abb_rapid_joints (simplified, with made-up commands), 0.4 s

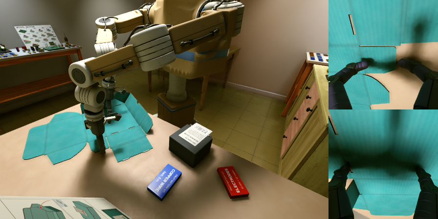R joints 80 -7 -108 72 -69 -19 81, 414 -34 15, 25 -1 -97, 3 100 0, 126, tips 0 -75 145, 0 75 146. L joints 82 14 -107 58 -61 5 46, 483 176 13, 6 -13 -99, 1 99 -13, 54, tips 0 36 135, 0 -35 134. Torso joints 548. Base. Camera 485 678 465, -43 -72 -54, -87 50 2
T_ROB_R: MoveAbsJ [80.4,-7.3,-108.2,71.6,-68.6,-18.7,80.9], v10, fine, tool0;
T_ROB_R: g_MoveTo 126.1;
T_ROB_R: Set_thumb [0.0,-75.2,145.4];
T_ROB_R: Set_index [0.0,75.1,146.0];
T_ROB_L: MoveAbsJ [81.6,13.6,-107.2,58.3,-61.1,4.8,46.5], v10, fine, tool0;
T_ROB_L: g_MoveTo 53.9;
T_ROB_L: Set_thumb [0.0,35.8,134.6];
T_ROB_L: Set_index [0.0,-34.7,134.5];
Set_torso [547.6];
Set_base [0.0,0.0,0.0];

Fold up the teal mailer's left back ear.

T_ROB_R: MoveAbsJ [79.4,-7.5,-109.1,70.3,-67.4,-18.8,79.9], v20, fine, tool0;
T_ROB_R: g_MoveTo 118.4;
T_ROB_R: Set_thumb [0.0,-66.2,148.4];
T_ROB_R: Set_index [0.0,64.1,150.2];
T_ROB_L: MoveAbsJ [81.5,14.8,-105.0,59.6,-59.7,5.7,45.8], v40, fine, tool0;
T_ROB_L: g_MoveTo 43.2;
T_ROB_L: Set_thumb [0.0,35.2,133.8];
T_ROB_L: Set_index [0.0,-34.9,134.5];
Set_base [0.2,0.1,0.0];
